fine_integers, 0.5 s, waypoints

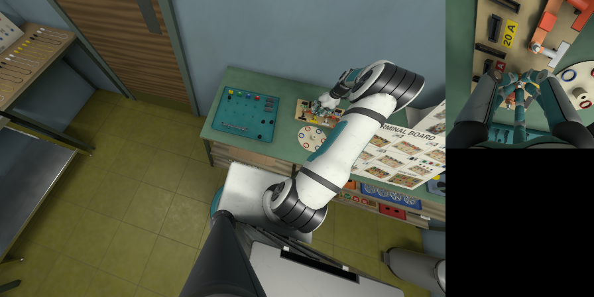R 678 -204 49, -1 1 -100, -84 55 1, 20, tips 0 -18 147, 17 -6 146, 10 15 146, -11 14 146, -17 -5 146. Base. Camera -3 201 818, 35 10 -93, 28 -96 0
67813,-20360,4892,14901,-27619,-121,1999,0,-1839,14663,1729,-583,14634,1017,1461,14646,-1064,1426,14627,-1665,-519,14604,0,0,0

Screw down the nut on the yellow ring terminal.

67845,-20326,4706,14906,-27640,-87,1027,0,-1339,14663,1328,-383,14634,707,1027,14651,-764,1126,14627,-1265,-419,14604,1,7,-2
